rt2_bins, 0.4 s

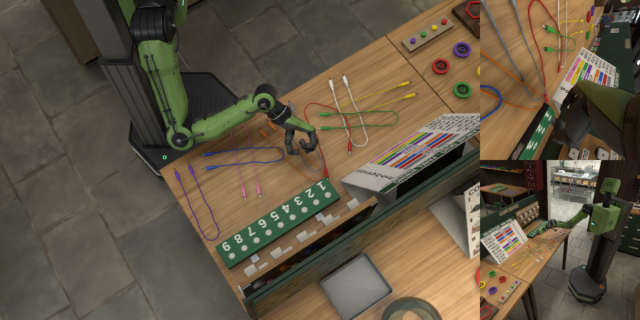R 499 -429 919, 13 -82 -56, 93 30 -22, 8, tips 18 30 106, 18 64 108, 7 43 74, -10 40 66. Base. Camera 422 -1060 2512, -7 36 -93, 100 4 -6

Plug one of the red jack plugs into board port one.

0 128 128 99 128 128 128 234 128 128 128 128 128 128 128 128 128 128 128 128 128 128 128
